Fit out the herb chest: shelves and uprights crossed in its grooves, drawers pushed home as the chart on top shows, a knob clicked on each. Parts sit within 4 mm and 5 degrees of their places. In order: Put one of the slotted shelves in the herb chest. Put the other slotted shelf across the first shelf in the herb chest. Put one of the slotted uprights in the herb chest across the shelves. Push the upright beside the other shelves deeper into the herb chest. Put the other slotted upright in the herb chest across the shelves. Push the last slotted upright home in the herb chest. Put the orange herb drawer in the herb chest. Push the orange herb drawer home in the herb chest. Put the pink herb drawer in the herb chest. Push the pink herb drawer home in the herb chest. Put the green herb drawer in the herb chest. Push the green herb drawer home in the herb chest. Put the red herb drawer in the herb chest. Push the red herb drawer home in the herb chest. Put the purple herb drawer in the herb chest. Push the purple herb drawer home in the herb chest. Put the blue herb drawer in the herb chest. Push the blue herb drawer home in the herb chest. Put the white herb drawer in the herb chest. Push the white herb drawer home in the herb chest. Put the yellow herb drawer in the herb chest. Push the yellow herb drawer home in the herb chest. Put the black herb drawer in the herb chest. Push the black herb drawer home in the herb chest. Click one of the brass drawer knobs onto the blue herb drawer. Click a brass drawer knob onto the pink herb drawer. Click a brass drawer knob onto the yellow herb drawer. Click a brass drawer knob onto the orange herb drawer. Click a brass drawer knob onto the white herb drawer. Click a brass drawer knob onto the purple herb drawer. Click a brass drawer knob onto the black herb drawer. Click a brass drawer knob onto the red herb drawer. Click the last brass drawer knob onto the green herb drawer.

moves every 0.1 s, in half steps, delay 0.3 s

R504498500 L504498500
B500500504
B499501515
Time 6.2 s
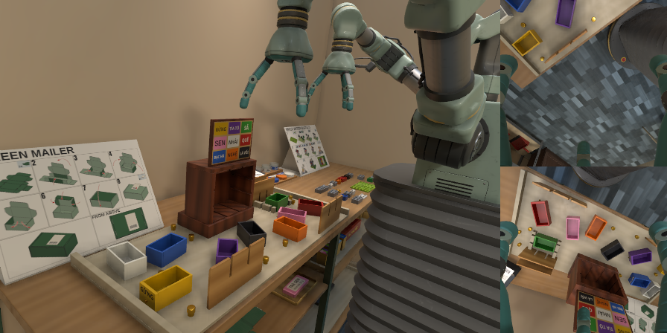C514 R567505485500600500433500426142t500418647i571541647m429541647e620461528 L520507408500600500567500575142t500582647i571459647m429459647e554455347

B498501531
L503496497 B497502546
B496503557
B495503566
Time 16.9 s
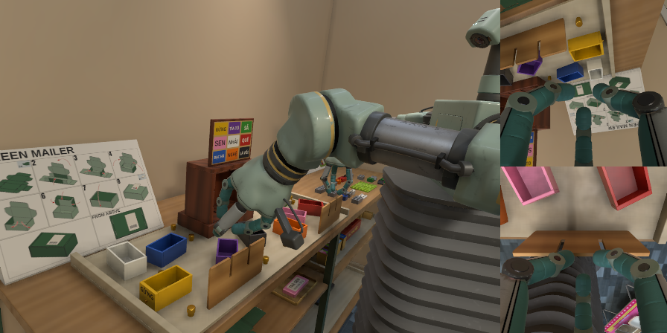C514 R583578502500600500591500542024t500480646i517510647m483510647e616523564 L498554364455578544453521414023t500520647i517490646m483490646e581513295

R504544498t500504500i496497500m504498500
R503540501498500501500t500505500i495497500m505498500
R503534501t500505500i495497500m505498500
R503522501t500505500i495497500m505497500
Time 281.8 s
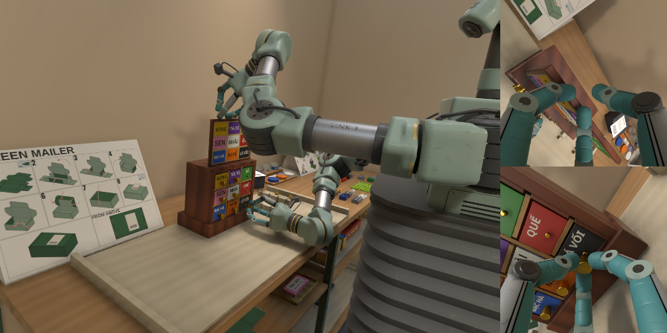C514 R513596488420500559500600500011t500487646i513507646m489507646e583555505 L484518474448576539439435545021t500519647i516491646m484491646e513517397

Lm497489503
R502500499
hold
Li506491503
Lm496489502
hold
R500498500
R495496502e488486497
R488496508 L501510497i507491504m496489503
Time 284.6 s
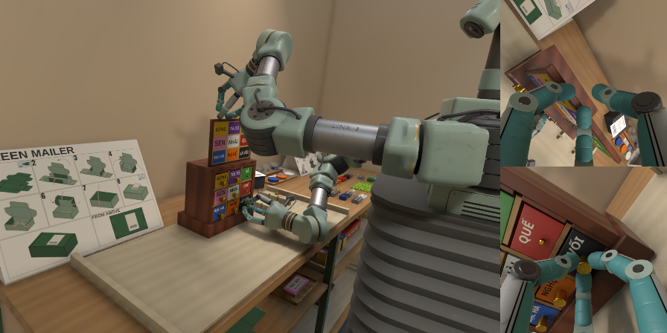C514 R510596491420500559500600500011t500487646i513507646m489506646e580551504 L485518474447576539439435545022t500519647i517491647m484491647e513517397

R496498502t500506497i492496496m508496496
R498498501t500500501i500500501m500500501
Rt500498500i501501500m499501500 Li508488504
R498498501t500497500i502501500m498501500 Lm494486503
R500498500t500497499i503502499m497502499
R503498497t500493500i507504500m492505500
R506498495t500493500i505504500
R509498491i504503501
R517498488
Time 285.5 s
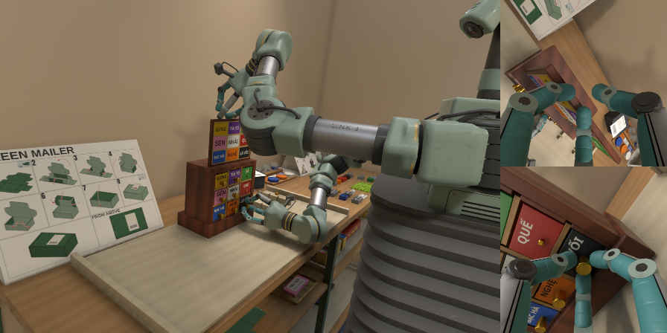C514 R509596491420500559500600500018t500483646i516508646m486508646e580551504 L484518474447576539439435545022t500519647i516491647m484491647e513517397

R523498483
R528498481
R531496482498500496500t500503500i497498500m503498500
R544494485490500487500t500504500i496498500m504498500e518498520
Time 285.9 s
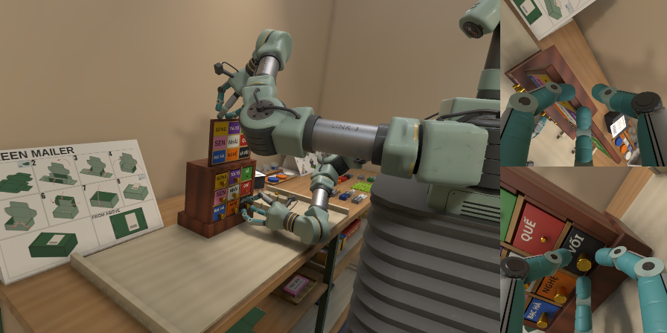C514 R511596490420500559500600500031t500476646i520512646m479512646e581552505 L484518474447576539439435545022t500519647i516490647m484491647e513517397

R554492498480500474500m504498500e523474540
R552490533465500457500t500502499i496498498m504498498e521414570
R542486569454502442500t500501500i499500500m501499500e529362592
R533484597445504433500t500503499i495497498m504497498e560346609
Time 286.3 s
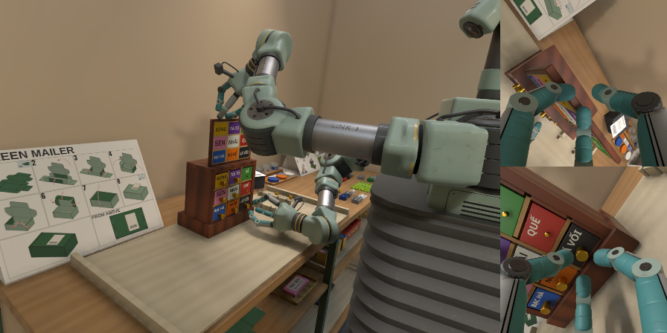C514 R518596487420505559504600497025t500479646i518510647m482511647e584555506 L484518474447576539439435545022t500519647i516490647m484491647e513517397

R528484606442504430500t500507498i491495496m509495496e597368608
R525484614437506430500t500499501i501501501m499501501e613384594
R525482623436508430500t500498501i504502502
R525480627436512437500t500496502
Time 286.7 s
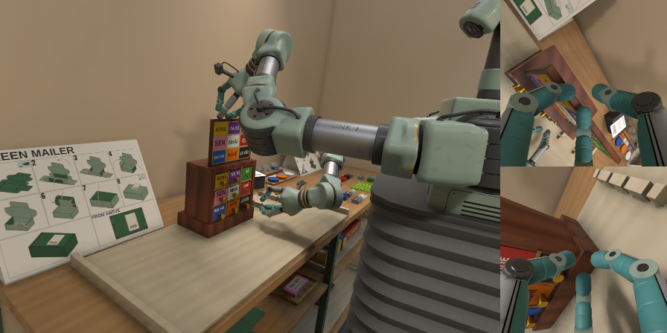C514 R525596499430547554536589471018t500482645i514508645m486508645e590537520 L484518474447576539439435545022t500519647i516490647m484491647e513517397

R525480627442516445500t500499501
R523482628447520451500
R524484632452524458500
R527486633459528462500
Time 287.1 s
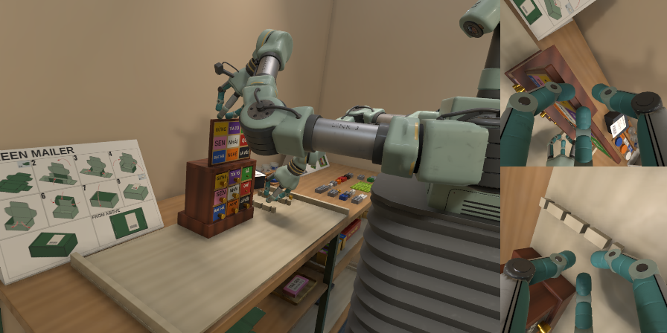C514 R531595521460586533562552441021t500481646i516509646m484509646e608518534 L485518474447576538439435545022t500519647i517490647m484490647e513517397

R527486628466530469500
R527490624473532475500
R527492617481534482500
R528494610487534486500
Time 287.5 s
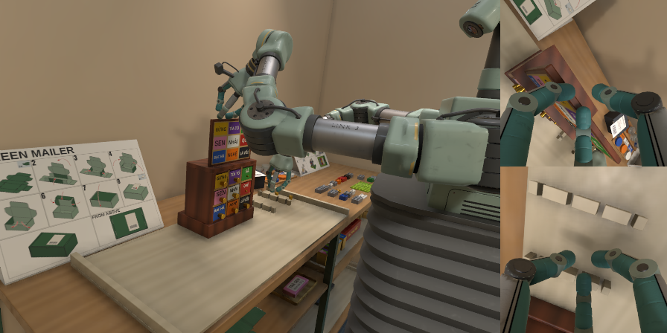C514 R536593544486598511561517422021t500481647i516509646m484510647e611512536 L485518474447576539439435545022t500519647i517490647m484490647e513517397

R524504588493528490500
R517522556498518495500
R511530528501510497500
hold
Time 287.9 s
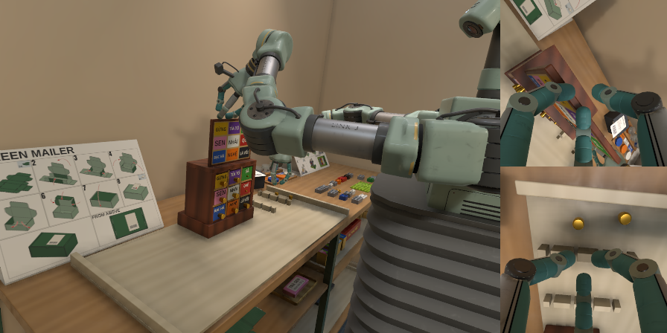C514 R541592564498600501545501411021t500481647i516509646m484510647e605516533 L485518474447576538439435545022t500519647i517490647m484490647e513517397

hold
Lm494487503
R500498496
R501498497500500500500
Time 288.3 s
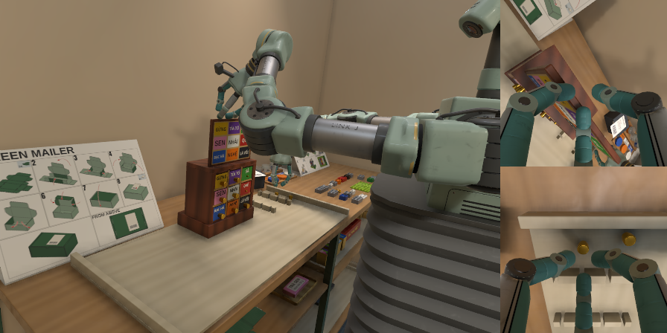C514 R542596569500600500540500408021t500481647i516509646m484510647e599521530 L485518474447576539439435545022t500519647i517490647m484490647e513517397

hold
Lm493487503
Li508489503
hold
hold
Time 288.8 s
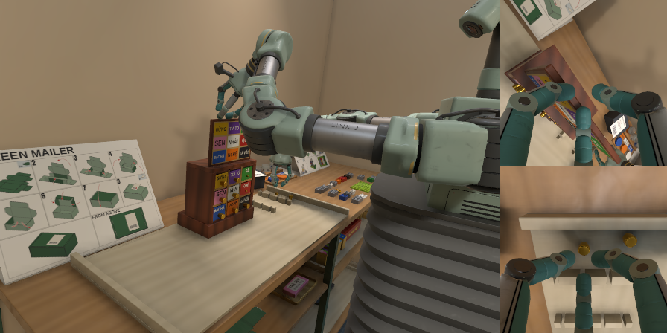C514 R542596570500600500540500408021t500481647i516509646m484510647e599522529 L485518474447576539439435545022t500519647i517490647m484490647e513517397

R501496493
R501494493
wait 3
R502520495
R503540497 Li507489504
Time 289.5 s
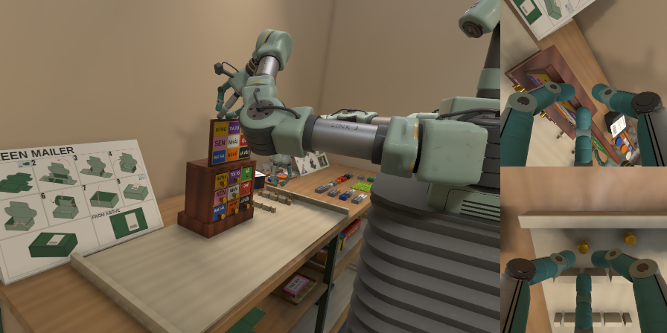C514 R542596569500600500540500408021t500481647i516509646m484510647e599521530 L484518474447576539439435545023t500519647i517490646m484490646e513517397

R502550495
R500542496t500505500i497498500m503498500 Lm493488504
R502534495m504497500
R503526497t500506500i496498500m504497500
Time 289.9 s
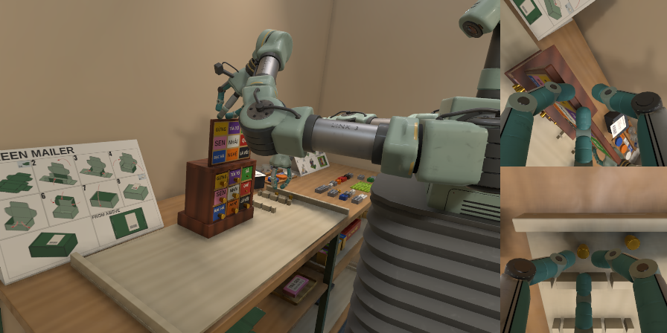C514 R542600569500600500540500408021t500481647i516509646m484510647e598523529 L484518474447576539439435545022t500519647i517490646m484490646e513517397

R503516497t500506500i496498500m505497500
Rt500501499i499500499m502499499
R502502495t500505497i493496496m508496496
Rt500510494i487492492m514492491
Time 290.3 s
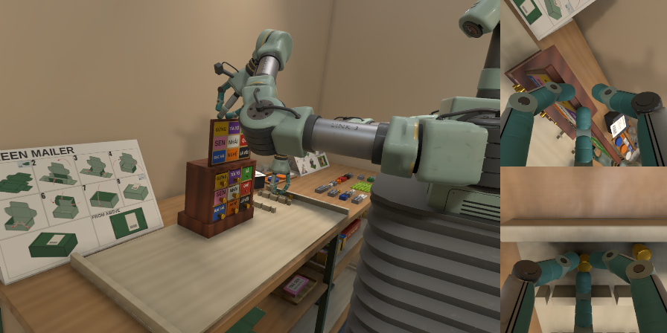C514 R542606569500600500540500408013t500486647i513508647m487508647e596528527 L484518474447576539439435545022t500519647i517490646m484490646e513517397

Rt500512493i484490490m517491489
hold
Rt500511494i484491491m515491491
hold
Rm515492491
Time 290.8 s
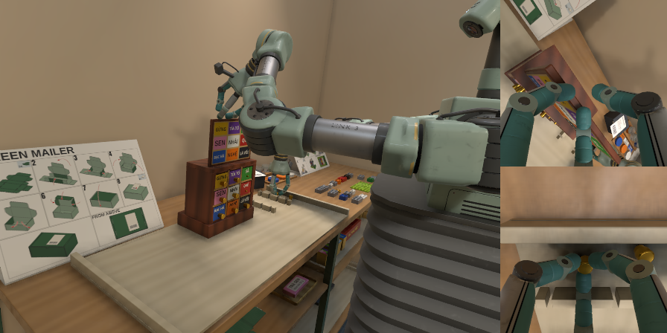C514 R542607569500600500540500408010t500488646i513507646m488507646e595529526 L484518474447576539439435545022t500519647i516490647m483490646e513517397

hold
R504484494
R504462494
R503444488503496503500e528452527
R505442476505490506500
R505448463509484509500 Li507490504
R506458451512478512500
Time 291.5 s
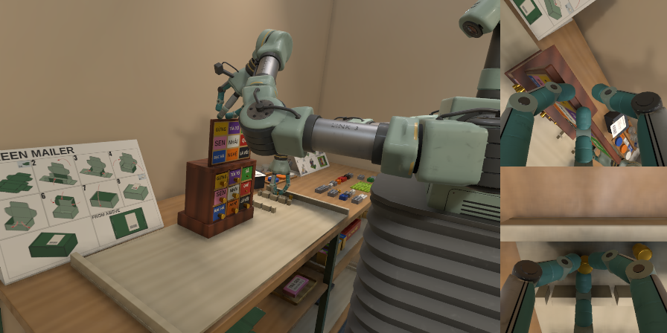C514 R542605569500600500540500408010t500488646i513507646m488507646e597528527 L484518474447576539439435545022t500519647i517490647m483490646e513517397

R505462438516472517500
R506466427521466521500
R506466421523464522500
R502468407529458524500e563472518
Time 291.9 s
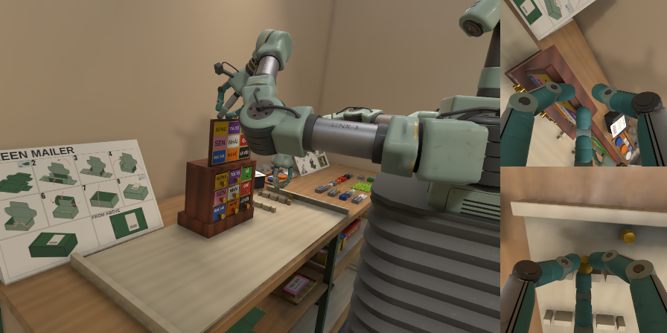C514 R542597565495600505547506412010t500488646i513507646m488507646e607518534 L485518474447576538439435545022t500519647i516490647m483490647e513516396

R495466392537452527500
R488468376547446531500
R477472368558444535500
R464478363567448536500 Li508489504
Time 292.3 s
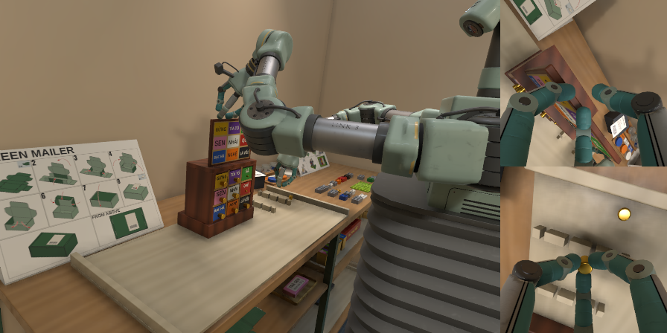C514 R543591553480597516562525425010t500488646i513507646m488507646e621512539 L485518474447576538439435545022t500519647i516490647m483490647e513517396

R451484362572454538500
R440490363574460541500
R434494363573468544500
R432496364572476548500t500511495i483492490m516493491
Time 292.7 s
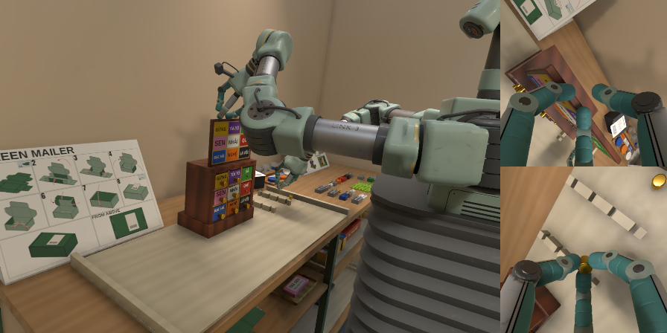C514 R539587532456582536573556461010t500488646i513507646m488507646e624512540 L485518474447576538439435545022t500519647i516491647m483491647e513517397

R431496362570486552500
R438496368562492551500
R448494381552496547500
R458494412540498539500
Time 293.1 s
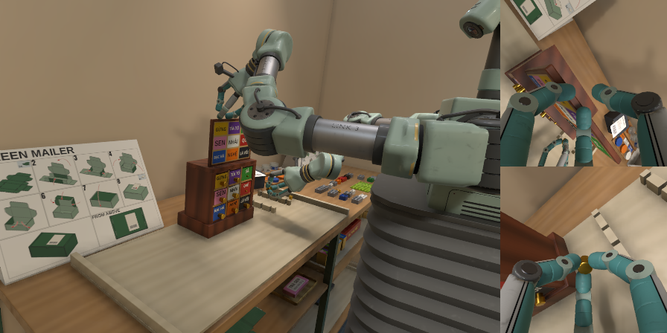C514 R528585510430549553560580505010t500488646i513507646m488507646e603526531 L485518474447576539439435545022t500519647i516491647m483490647e513517397

R461496452525500526500
R467498484516500515500 Lm494488504
hold
R492500501
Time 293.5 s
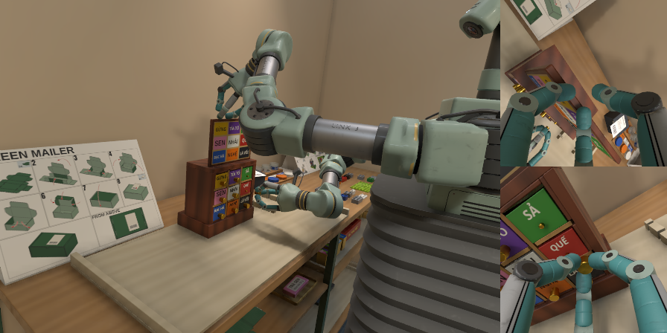C514 R518583490420509559536587535010t500488646i513507646m488507646e589550514 L484518474448576539439435545022t500519647i516491647m483491647e513517397

hold
hold
hold
Li508489503
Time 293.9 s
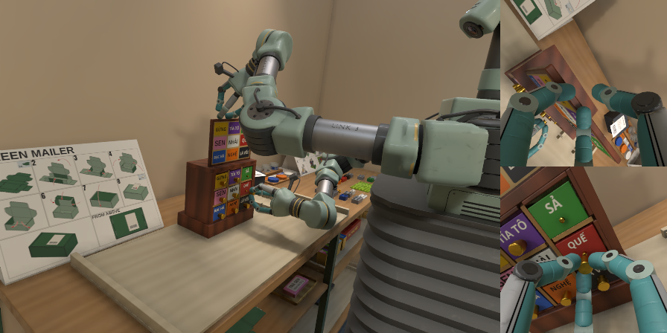C514 R513583488420500560530586540010t500488646i513507646m488507646e586552510 L485518474448576539439435545022t500519647i516491647m484491647e513517397

hold
R500500500
R499500503
hold
R500498500
Lm493487503
hold
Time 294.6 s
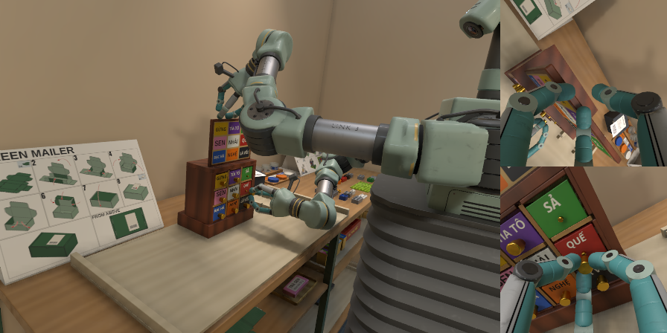C514 R513583488420500560530586540010t500488646i513507646m488507646e586552510 L485518474448576539439435545022t500519647i517491647m484491647e513517397

hold
R497496499
R494496501
R490496502
R491496504
R491498504
R493498503
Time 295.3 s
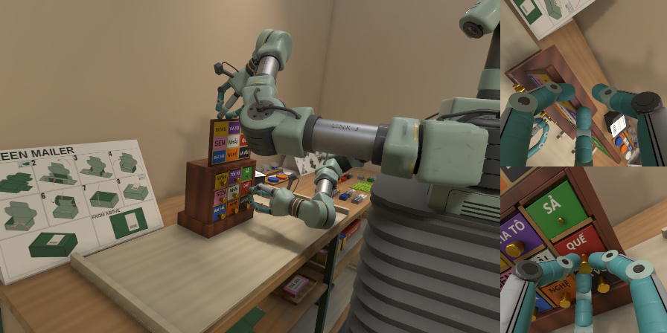C514 R513583489420500560530586540010t500488646i513507646m488507646e585551510 L485518474448576539439435545022t500519647i517490646m483491647e513517397

R495498502
hold
hold
hold
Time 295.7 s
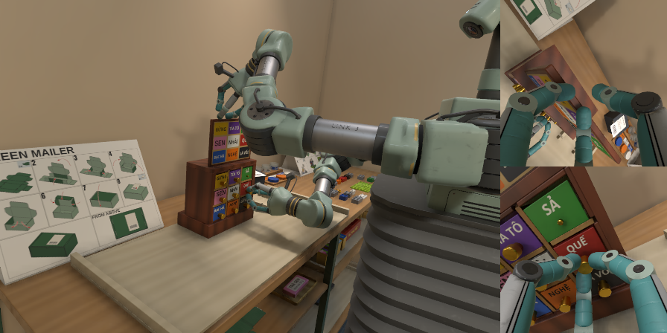C514 R511583490420500560530586540010t500488646i513507646m488507646e585550510 L485518474448576539439435545022t500519647i517490646m483491647e513517397

R498498501
R495498502
R493498503
R493498503
hold
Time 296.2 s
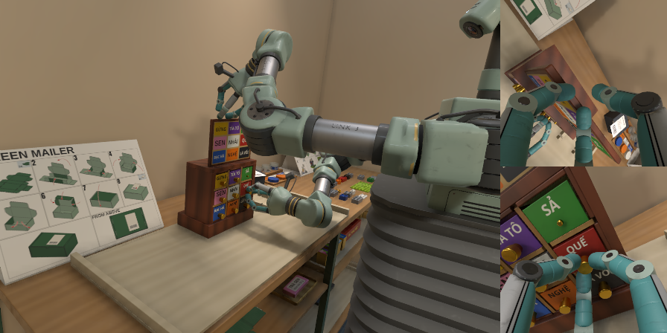C514 R511583490420500560530586540010t500488646i513507646m488507646e584550510 L485518474448576539439435545022t500519647i517490646m483491647e513517397

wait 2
R495498502
hold
Li507489504
R495498502
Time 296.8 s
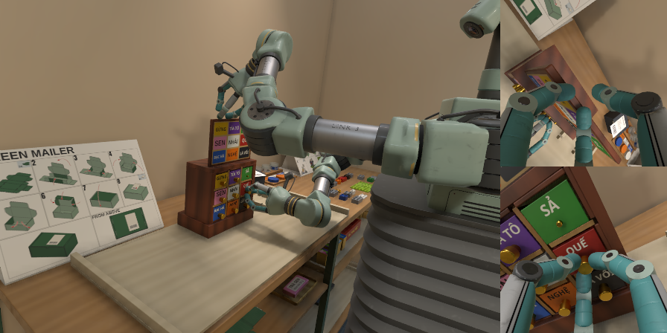C514 R510583490420500560530586540010t500488646i513507646m488507646e584549510 L485518474447576539439435545022t500519647i517491646m483491647e513517397

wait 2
R496498502t501508496i487494493m512495494
R498498501t500503499i495498498m504498498
Rt500499500i501500500m499500500
Rt500498500i502501500m498501500 Li508488504
R500498500t500497500i502501500m498501500 Lm494487504
R502498499t500496500i503502500m497502500
R505498496t500491500i507504500m493504500
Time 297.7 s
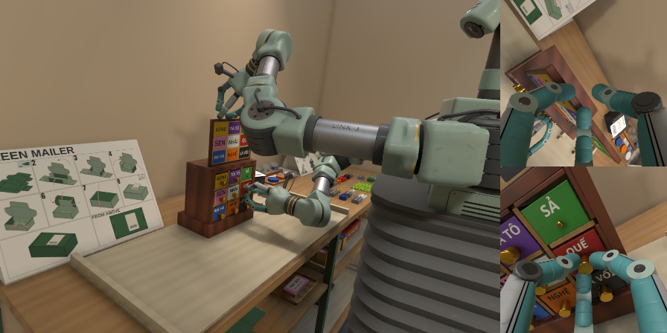C514 R510583490420500560530586540012t500487646i514508646m487508646e584549510 L485518474447576539439435545022t500519647i516491647m483491647e513517397

R507498492i505503500e497498497
R516498486
R523498483i501501501
R525500487497500497500
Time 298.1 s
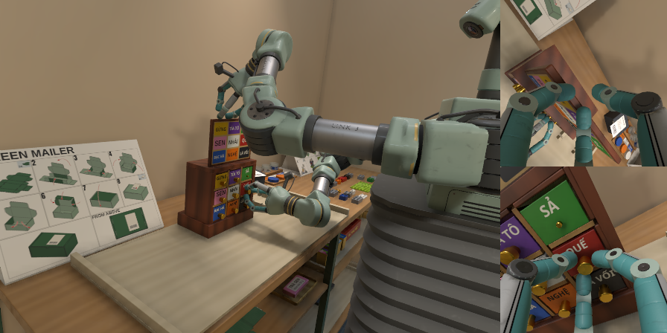C514 R510583491420500560530586540022t500482646i517510646m484510646e584549510 L485518474448576539439435545022t500519647i516490647m483490647e513517397

R526500499495500494500t500502500i498499500m502499500 Lm494487503
R535500528483500481500t500503499i496498498m503498499
R550502561471500469500t500502500i498499500m502499500
R562502599452504458500t500502499i496498499m503498499e565380600
